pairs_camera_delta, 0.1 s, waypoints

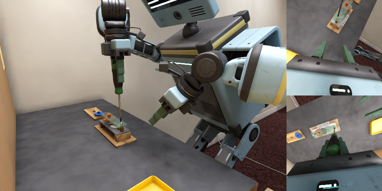R -83 -58 588, 3 96 26, 51 21 -83, 29. L 47 64 530, -52 64 57, 58 -22 78, 50. Base. Camera 322, -2 -97 -25

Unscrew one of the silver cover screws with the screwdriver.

R: position x=+1 y=+0 z=+1 rotation rx=+0.3 ry=+25.1 rz=+7.0 grip=-28 | L: position x=+0 y=+0 z=+0 rotation rx=+0.1 ry=-0.1 rz=-0.2 | base forward=-1 left=+0 turn_left=+0.0
